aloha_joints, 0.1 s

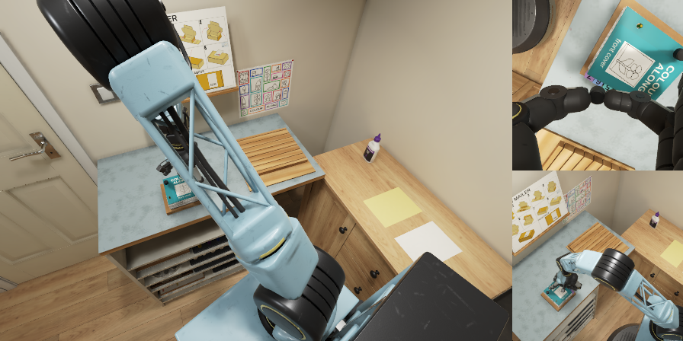R joints -18 35 -27 117 31 37 -42, 632 -24 151, -2 6 -100, 98 20 -1, 12, tips 0 -19 157, 30 103 174, 0 16 159, -30 95 176. Torso joints 617. Camera 1 155 906, 51 -41 -76, -63 -78 0
[-0.306, 0.607, -0.463, 2.035, 0.538, 0.644, -0.740, 0.08, 0.000, -0.019, 0.157, 0.030, 0.103, 0.174, 0.000, 0.016, 0.159, -0.030, 0.095, 0.176, 0.617]

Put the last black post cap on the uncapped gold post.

[-0.296, 0.631, -0.396, 1.997, 0.512, 0.635, -0.840, 0.00, 0.000, -0.015, 0.155, 0.030, 0.108, 0.170, 0.000, 0.009, 0.157, -0.030, 0.094, 0.176, 0.617]
